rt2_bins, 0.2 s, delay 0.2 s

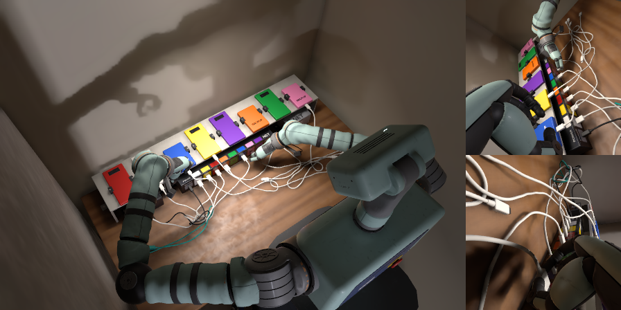R 506 -102 829, 45 6 -89, -1 100 6, 4, tips 16 30 90, 15 54 91, 5 38 53. L 473 228 1043, 9 2 -100, -26 97 0, 9, tips 15 -24 90, 14 -55 92, 5 -36 62. Base. Camera -86 446 2074, 44 -32 -84, -56 -83 2

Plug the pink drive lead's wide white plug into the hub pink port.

0 129 130 128 128 128 128 255 128 128 128 128 128 128 128 128 128 128 128 128 128 128 128 226 128 128 128 128 128 128 128 128 128 128 128 128
